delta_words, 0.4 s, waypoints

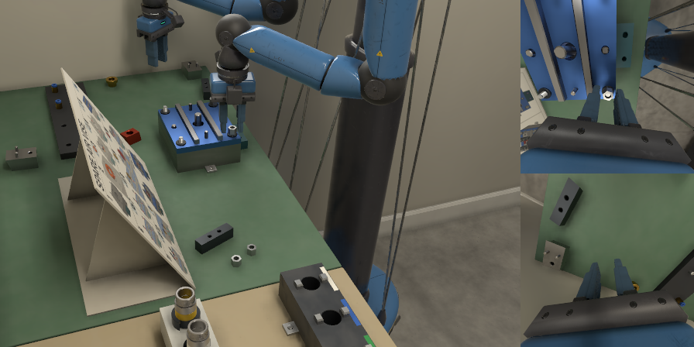R -243 760 1590, 0 100 0, -53 0 -85, 27. L -33 760 1262, 0 100 0, 99 0 14, 27. Base. Camera 1711, 2 58 82, 100 -4 0

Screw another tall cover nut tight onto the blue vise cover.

L up 1 ccw 23 close 20 B500500500
